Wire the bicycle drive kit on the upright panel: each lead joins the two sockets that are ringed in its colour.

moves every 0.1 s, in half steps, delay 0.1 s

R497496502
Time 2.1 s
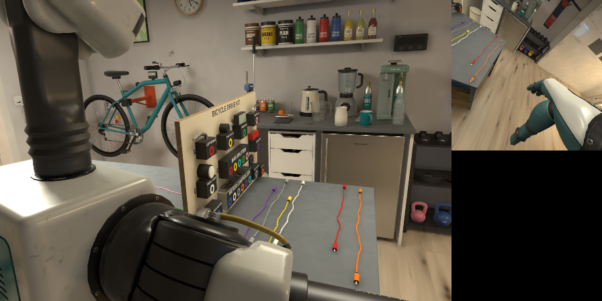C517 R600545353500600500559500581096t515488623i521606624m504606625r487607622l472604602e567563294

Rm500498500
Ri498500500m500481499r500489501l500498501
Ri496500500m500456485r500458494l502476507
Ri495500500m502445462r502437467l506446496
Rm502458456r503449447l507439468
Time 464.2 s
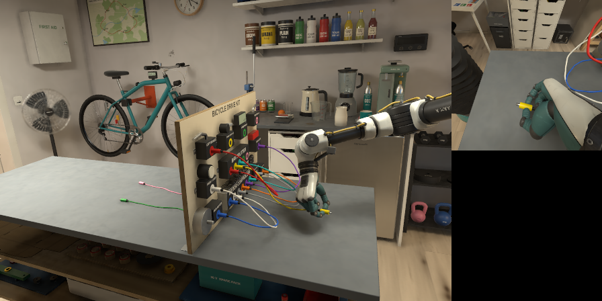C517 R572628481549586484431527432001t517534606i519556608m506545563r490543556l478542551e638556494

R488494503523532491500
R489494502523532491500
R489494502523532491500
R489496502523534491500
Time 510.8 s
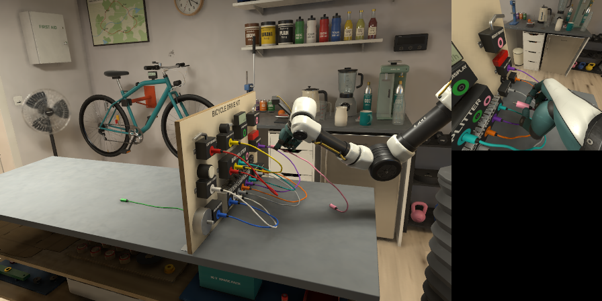C517 R542590533449585515545511589001t518535606i520556608m506545562r490543556l478542551e621591495

R452532522493502497500
R458522516
R466512513
R474508511
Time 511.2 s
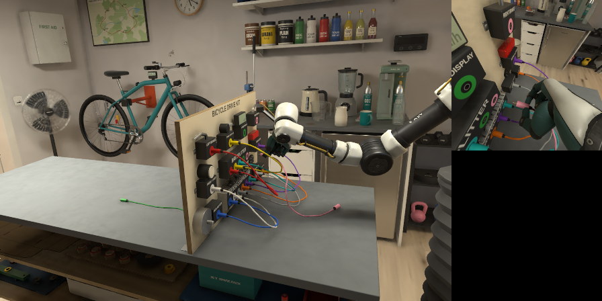C517 R532598538453587510548516587001t518535606i520556608m506545562r490543556l478542551e615586494

R485502507t502507497i501492495
R496498500t501504499i500495497
hold
hold
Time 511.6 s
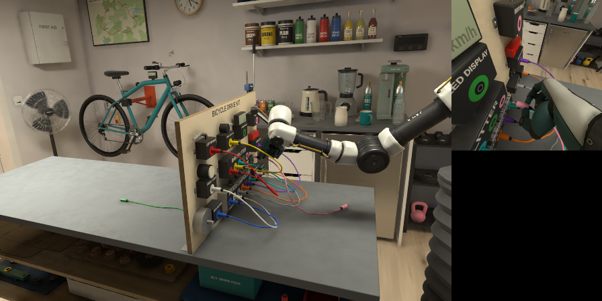C517 R528599540452587511547515587001t518534606i519556608m506545562r490543556l478542551e612584493

hold
hold
hold
hold
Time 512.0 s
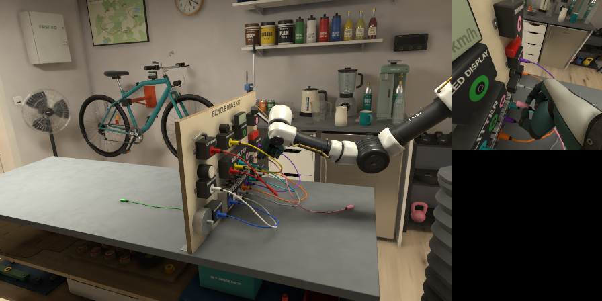C517 R528599540452587511547515587002t518534607i519556608m506545562r490543556l478542551e612584493

R488498500501496502500
R478500502503492501500
R476498503
R486496504
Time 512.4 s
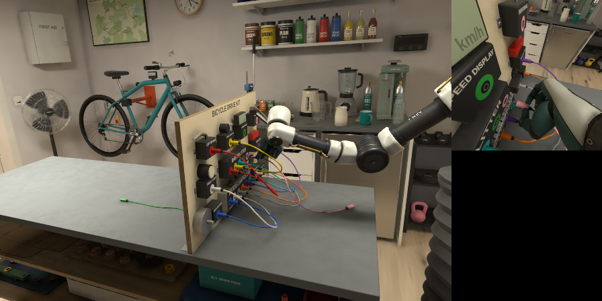C517 R526600540452587510545515588002t518534607i519556608m506545562r490543556l478542551e611583492

hold
hold
R503496498
hold
